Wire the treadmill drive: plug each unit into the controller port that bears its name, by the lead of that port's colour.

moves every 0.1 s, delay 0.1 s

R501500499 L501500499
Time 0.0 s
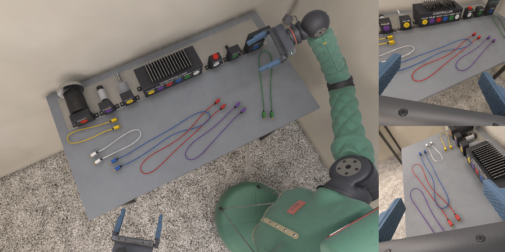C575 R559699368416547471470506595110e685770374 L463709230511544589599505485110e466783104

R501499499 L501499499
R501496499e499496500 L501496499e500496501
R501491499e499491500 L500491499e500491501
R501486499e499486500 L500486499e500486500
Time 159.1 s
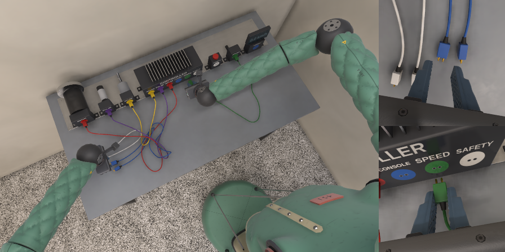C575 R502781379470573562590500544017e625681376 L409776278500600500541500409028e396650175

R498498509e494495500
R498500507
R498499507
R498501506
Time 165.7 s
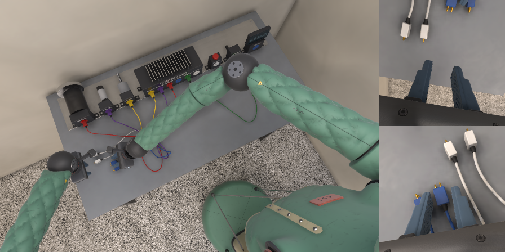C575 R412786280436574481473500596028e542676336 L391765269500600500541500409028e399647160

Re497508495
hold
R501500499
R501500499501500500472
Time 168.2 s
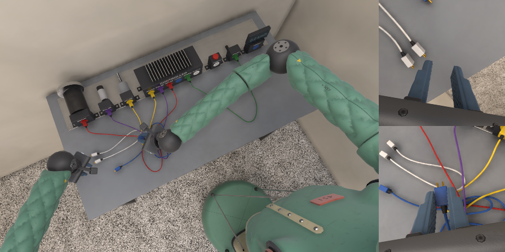C575 R451761307438574526538500593017e586689362 L391765269500600500456500410028e399647160

R542503534500517500500
R542504534500516500500 L501500499
R543505535500517500500
R543505535500517500500
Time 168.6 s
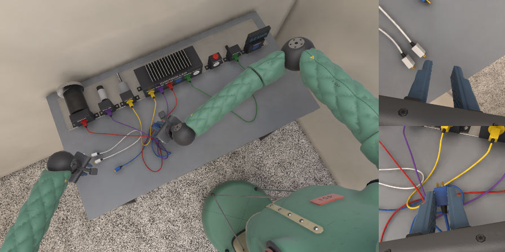C575 R468762322445574539559501581017e601693367 L391765269500600500456500410028e399647160

R543505535501517500500
R542505535501516500500
R541505535500516500500
R538507536500515500500
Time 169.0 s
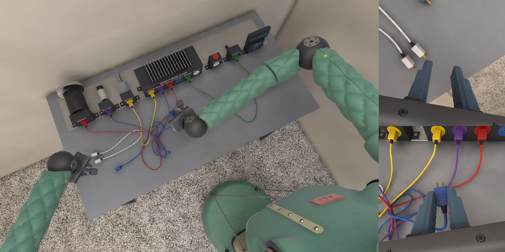C575 R484764337456574551576501565017e615695369 L391765269500600500456500410028e399647160

R531510538500513499500
R522513540500511499500
R514515543500510500500
R509517543501509500500
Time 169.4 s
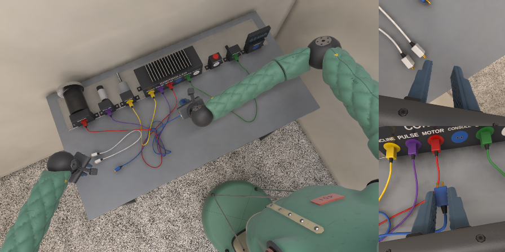C575 R493769354465574557586500551017e624696370 L391765269500600500456500410028e399647160

R504518542501507500500
R500518537500505500500
R496517532
R493514525
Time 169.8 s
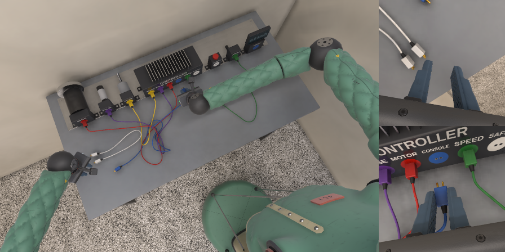C575 R493776370470574560590500544017e625698369 L391765269500600500456500410028e399647160

R494508516
R497503510
R499501504
R500500502
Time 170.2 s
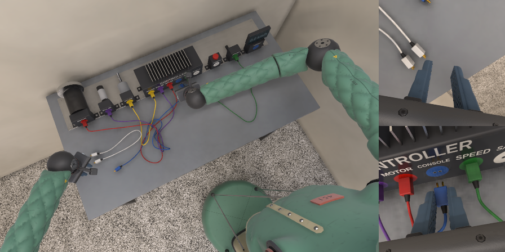C575 R490779375470574560590500544017e623698369 L391765269500600500456500410028e399647160

hold
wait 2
R500501502
R498501505500501501500
R497501506
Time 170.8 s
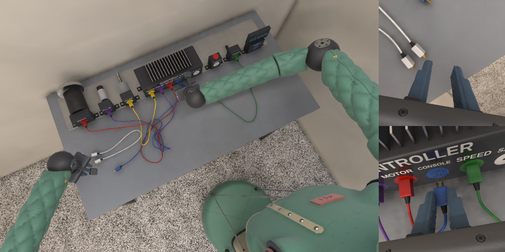C575 R490779376470574560590500544017e623698369 L391765269500600500456500410028e399647160

R497500506
R498500507
R498500508
R498500508
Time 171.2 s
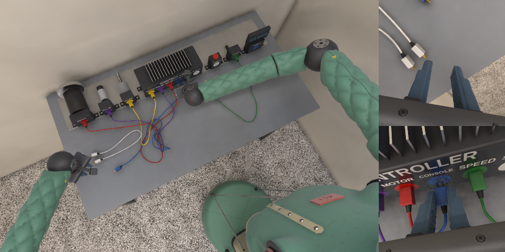C575 R488779378470574560590501544017e622698369 L391765269500600500456500410028e399647160

R497500509
R496501511
R496501512
R497501509
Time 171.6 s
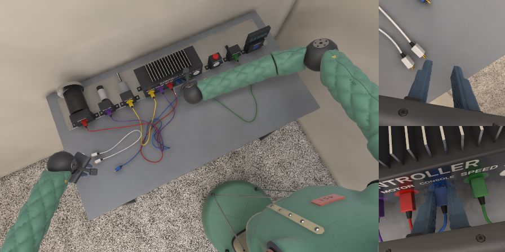C575 R487779380471575559590500544017e621698369 L391765269500600500456500410028e399647160

hold
R500501504
R502500499e499499500
R502500498502500501500
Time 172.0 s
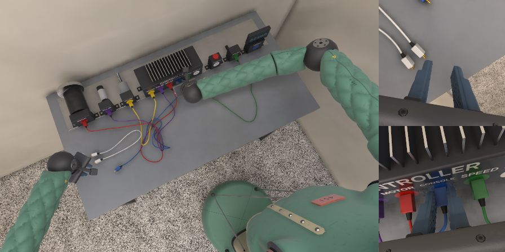C575 R487779380471575559590500544017e621697369 L391765269500600500456500410028e399647160

hold
hold
R502500498
R502500498500500500514
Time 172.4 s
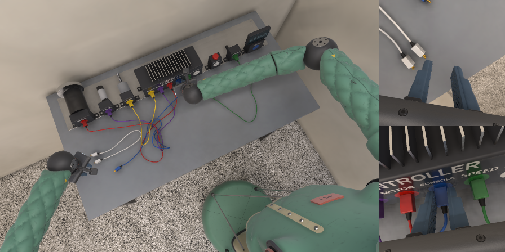C575 R487779380470574560590500544017e621697369 L391765269500600500456500410028e399647160

hold
hold
hold
R502499499
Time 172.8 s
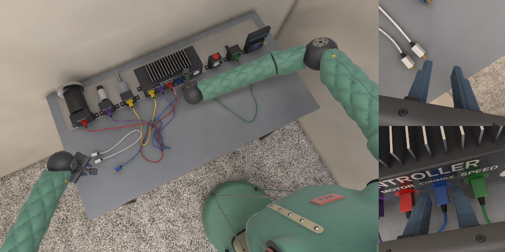C575 R488779380470574560590500544031e621697369 L391765269500600500456500410028e399646160

R502496496
R504492493
R506485487
R508481484
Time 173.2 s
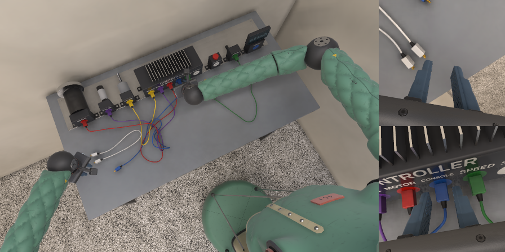C575 R489776377470574560590500544031e622696370 L391765269500600500456500410028e399647160

R508482486
R506488491
R503494495
hold
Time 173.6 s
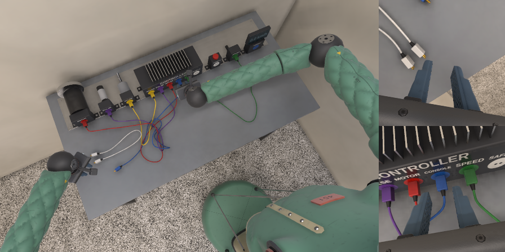C575 R491771373470574560590500544031e624694371 L391765269500600500456500410028e399647160

hold
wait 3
Le500505501
Le501509498
hold
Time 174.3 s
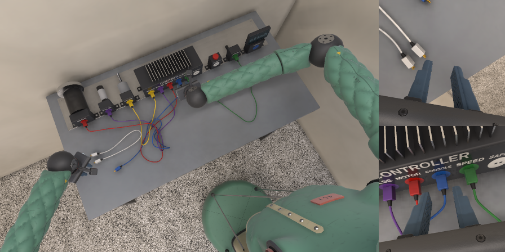C575 R491771373470574560590500544031e624695371 L391765269500600500456500410028e399648159

Le501508499
hold
Le501509499
hold
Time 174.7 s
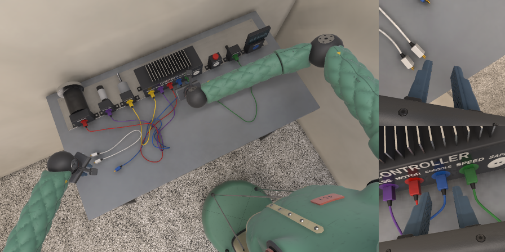C575 R491771373470574560590500544031e624694371 L391765269500600500456500410028e400651158

Le501509499
hold
Le501509499
hold
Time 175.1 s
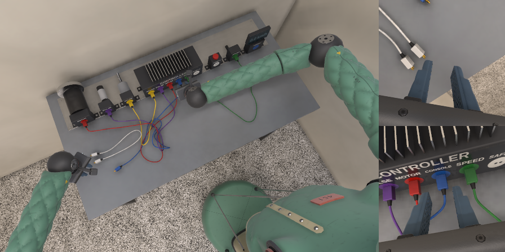C575 R491771373470574560590500544031e624694371 L391764269500600500456500410028e400653156

R502500500 Le501508499
hold
Le501509500
Le501509500
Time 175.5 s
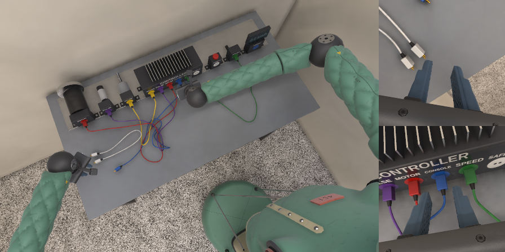C575 R491771373470574560590500544031e624694371 L391764269500600500456500410028e401656155

Le502512498
hold
hold
hold
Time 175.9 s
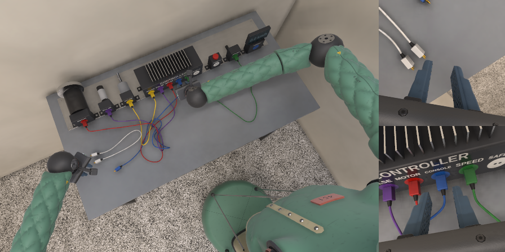C575 R491771373470574560590500544031e624694371 L391765269500600500456500410028e401658154

hold
R505499495499500503500 L504501500500496500500
R510499490498500506500 L507502500500492500500
R518499483496500510500 L511504500500487500500
R523498477494500515500 L514505500500483500500
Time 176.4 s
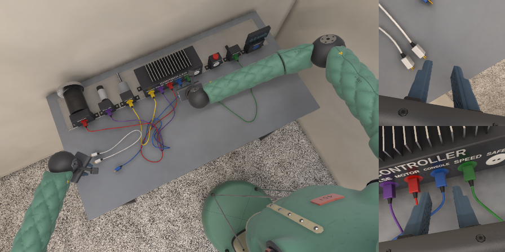C575 R493770370467574559590506544031e631696371 L393765269500600500463500407028e401659155

R528498473492500517500 L516506500500481500500
R530497472492500518500 L516506500500480500500
R530496471492500519500 L516507500500479500500
R529497471492500519500 L515507500500479500500
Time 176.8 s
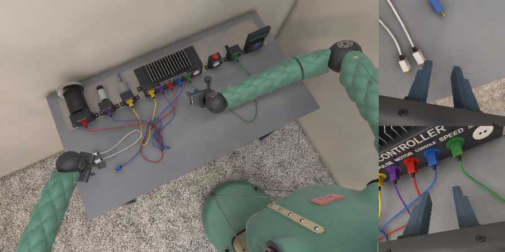C575 R505769360450570550585531542031e653703367 L399768270500600500489500401028e401660155

R530497471492500519500 L516507500500480500500
R530497471492500518500 L516507500500480500500
R529496472492500518500e549513477 L516507500500480500500
R527496474493500517500 L516507500500480500500
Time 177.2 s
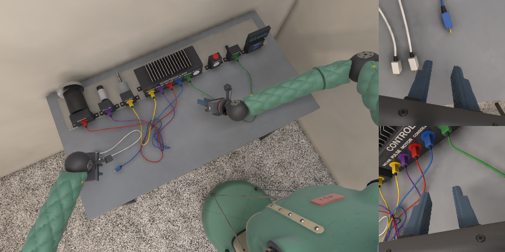C575 R517767348433561543574557536031e674709359 L405771270500600500519500402028e401662156

R521497481495500513500 L516507501500480500500
R514499487497500508500 L516507501500479500500
R507499494498500504500 L515507500500480500500
L514507500500482500500
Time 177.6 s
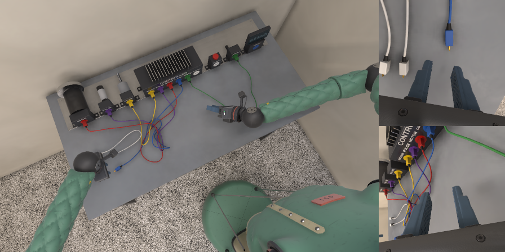C575 R524766341424552539564570531031e685712353 L411774270500600500546500411028e401665158

L512505500500485500500
L509503500500489501500
L506501499500494500500
L503500500500498500500
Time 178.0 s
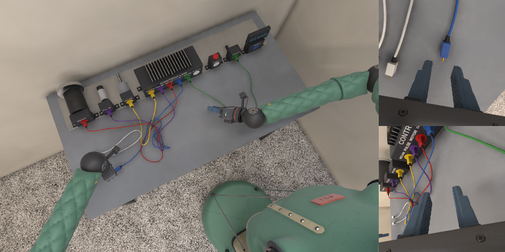C575 R525766341424552538564571531031e685712352 L415776271500600500563500422028e401666158

hold
L501500500
hold
hold
L501507499
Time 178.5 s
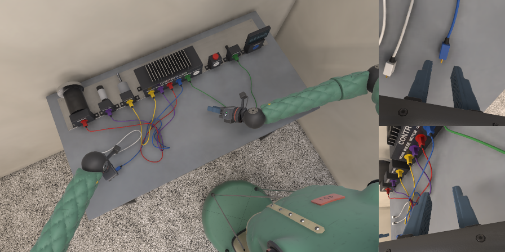C575 R525766341424552538564571531031e685712352 L415776271500600500563500423028e401666158

L501515498
L501523498500501500500
L500526498
L501523498
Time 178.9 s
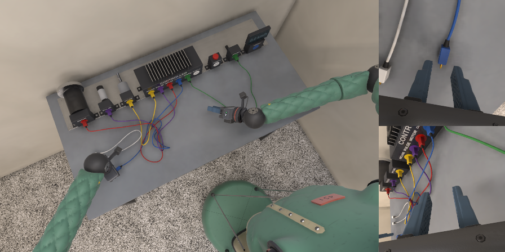C575 R525766341424552538564571531031e685712352 L414784270500600500563500422028e402670160

L502516499
hold
L501502500
hold
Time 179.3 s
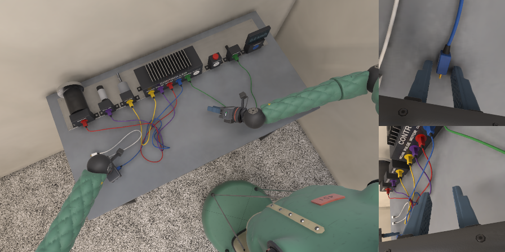C575 R525766341424552538564571531031e685712352 L415789270500600500563500422028e402672161

L501500499500500500472
hold
hold
hold
hold
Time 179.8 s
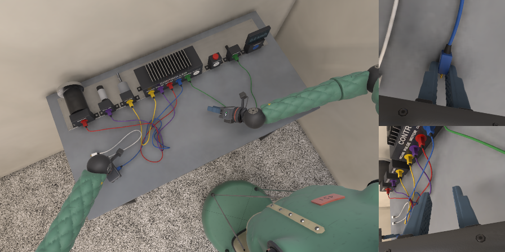C575 R525766341424552538564571531031e685712352 L415789270500600500563500422012e402672161

hold
L501494500
L502489501
L506483504501502501500
L511481508502506502500
L520484516504511502500
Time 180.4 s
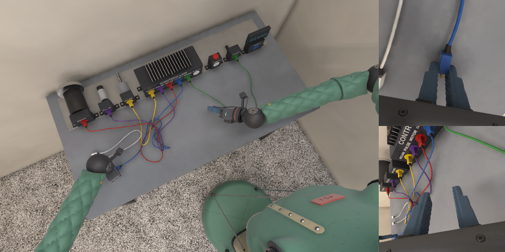C575 R525766341424552538564571531031e685712352 L416784271499600501561501421012e402670161

L528490524506514503500
L534495528507517503500e499511519
L535496529507518504500
L537496529508518503500
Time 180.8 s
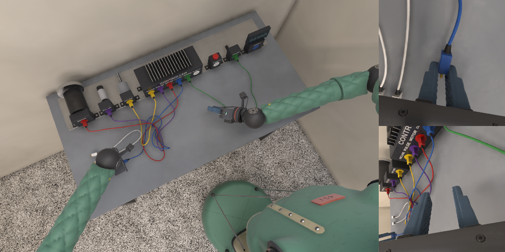C575 R525766341424552538564571531031e685712353 L427780281496600509543510410012e401673167

L537497529508518502500
L537497530508519502500
L536497530508518501500
L539496531509519501500
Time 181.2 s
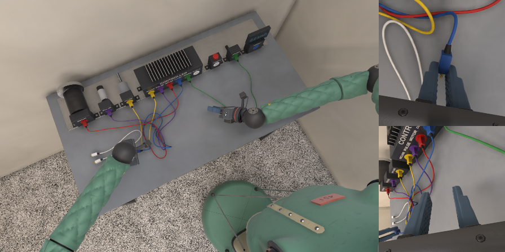C575 R525766341424552538564571531031e685712353 L441779294496598521517521404012e402680174

L539496530509519500500e502512524
L538496529509518500500
L538496530509518499500
L538496529508519498500
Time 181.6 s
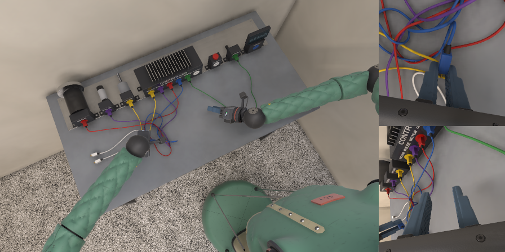C575 R525766341424552538564571531031e685712352 L456777307503594533492533406012e402685184

L538496529508519498500
L539496529508518498500
L539496528508518497500
L539495528508519496500e505508530
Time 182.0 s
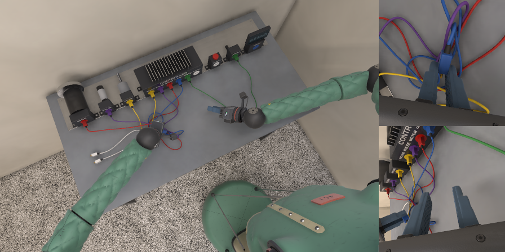C575 R525766341424552538564571531031e685712352 L471775320515590541469544415012e404690194

L539495528508519496500
L539496528507518496500
L540496527507518495500
L540495528506519494500
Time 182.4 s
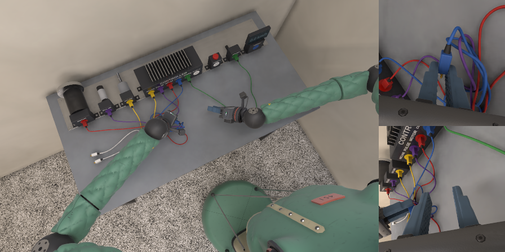C575 R525766341424552538564571531031e685712352 L487774332531584544451554431012e406694207

L539496527506519494500
L540495527506518494500
L538496525505518494500
L537496524505518494500e515508538
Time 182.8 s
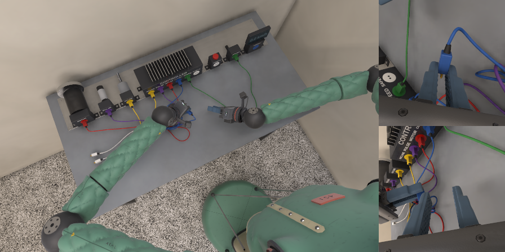C575 R525766341424552538564571531031e685712352 L502772344549577540440563451012e411697222

L535496523504516494500e516509536
L527496517503512495500
L518498511502508496500
L508499504501504498500
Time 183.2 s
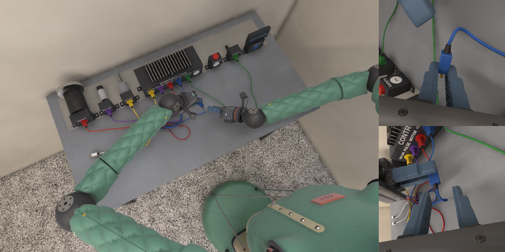C575 R525766342424552538564571531031e685712352 L514770353562571532437570467012e416700233

hold
hold
hold
hold
hold
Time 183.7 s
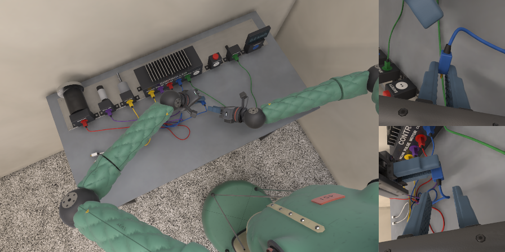C575 R525766341424552538564571531031e685712352 L516770354564570531437571469012e416701233

hold
L499501498
hold
L500500499
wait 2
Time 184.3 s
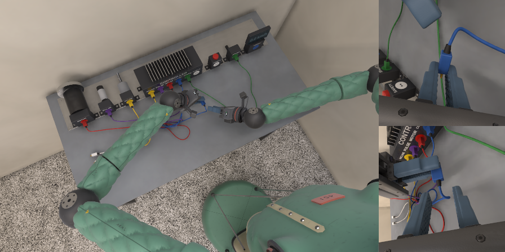C575 R525766341424552538564571531031e685712352 L515770354564570531437571469012e416701233

R495502503
R490505507
R485507511501500501500
R482508513
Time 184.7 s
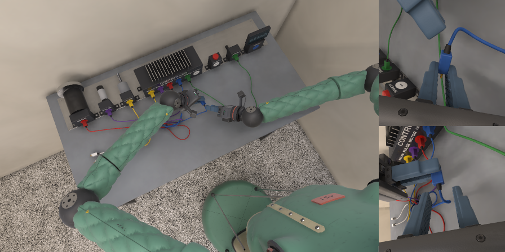C575 R521768344424552538564571531031e682713353 L515770354564570531437571469012e416701233

R484507512
R487505510500499500500
R493502505
hold
